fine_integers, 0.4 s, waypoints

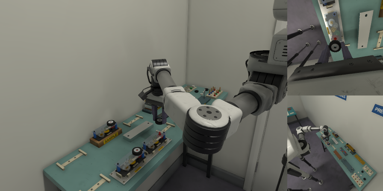R 584 135 928, 0 0 -100, 100 0 0, 36. Base. Camera 160 734 1347, 60 -70 -39, -78 -63 -5
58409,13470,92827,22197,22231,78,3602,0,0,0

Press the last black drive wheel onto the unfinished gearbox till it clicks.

58573,13442,90815,22171,22271,85,0,9,3,1
